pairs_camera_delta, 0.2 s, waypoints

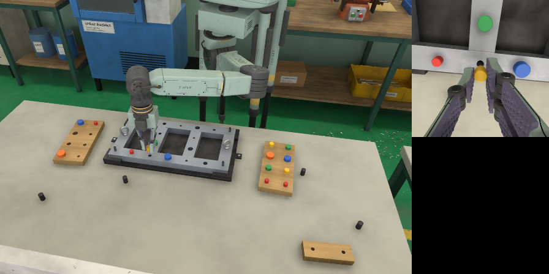R -193 26 1064, 0 76 65, 100 6 -6, 15. Base. Camera 806, 1 -76 -66

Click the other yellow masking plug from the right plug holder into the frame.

position x=+0 y=+20 z=+17 rotation rx=+0.1 ry=-0.2 rz=+0.1 grip=-15 | base forward=+0 left=+1 turn_left=+0.0
